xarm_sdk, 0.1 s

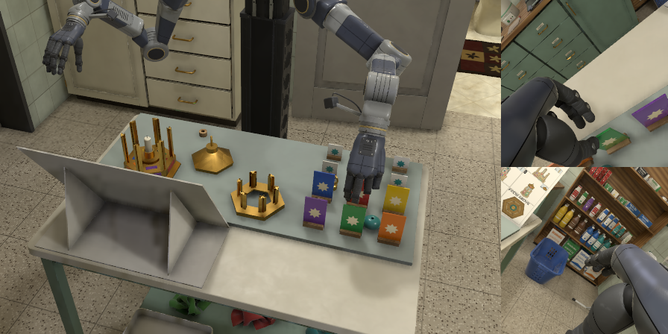R 421 -430 1004, 42 4 -90, 90 9 43, 96, tips 15 -12 123, 21 106 124, 4 106 125, -13 107 122, -28 104 102. L 631 470 982, 0 0 -100, -100 -5 0, 18, tips 15 -30 124, 23 -63 125, 6 -63 125, -10 -40 66, -21 -39 60. Base. Camera 1598 583 1813, -73 -27 -63, -35 94 1
right.set_servo_cartesian([420.7, -429.8, 1004.1, 154.7, -0.1, 95.7])
right.set_gripper_position(850)
right.move_thumb(15.0, -12.0, 123.1)
right.move_index(21.1, 105.6, 124.2)
right.move_middle(4.0, 106.3, 125.3)
right.move_ring(-12.5, 106.7, 121.6)
right.move_little(-28.1, 104.4, 102.2)
left.set_servo_cartesian([631.1, 470.1, 981.7, -179.9, -0.1, -87.0])
left.set_gripper_position(156)
left.move_thumb(15.2, -30.1, 124.3)
left.move_index(23.3, -62.8, 125.3)
left.move_middle(5.9, -62.8, 125.2)
left.move_ring(-9.8, -40.4, 66.4)
left.move_little(-21.4, -39.1, 59.9)
base.move(0.0, 0.0, 0.0)

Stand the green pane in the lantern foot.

right.set_servo_cartesian([420.7, -430.1, 1004.2, 154.7, -0.2, 95.7])
left.set_servo_cartesian([632.4, 479.0, 972.0, -179.7, -0.2, -86.5])
left.set_gripper_position(158)
left.move_thumb(14.8, -30.2, 124.5)
left.move_index(23.4, -63.0, 125.4)
left.move_middle(6.4, -63.2, 125.3)
left.move_ring(-9.8, -40.4, 66.6)
left.move_little(-21.2, -39.1, 60.1)
base.move(-0.2, 0.2, 0.0)
